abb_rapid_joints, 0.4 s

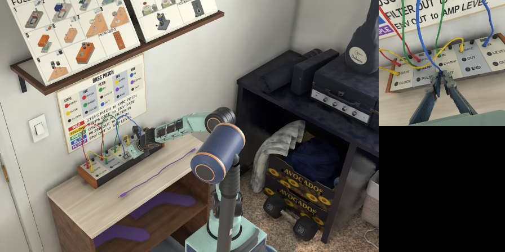R joints 37 13 50 121 -55 16 54, 586 69 79, 65 5 -76, 6 -100 -1, 9. Torso joints 223. Base. Camera -744 1004 1532, 55 -56 -62, -70 -71 1
MoveAbsJ [36.9,13.1,50.3,120.9,-54.6,16.2,54.4], vmax, fine, tool0;
g_MoveTo 9.2;
Set_torso [223.4];
Set_base [0.0,0.0,0.0];

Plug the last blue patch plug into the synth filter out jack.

MoveAbsJ [35.9,12.6,49.0,121.5,-56.1,15.0,56.0], vmax, fine, tool0;
g_MoveTo 19.3;
Set_base [0.0,-0.2,0.0];
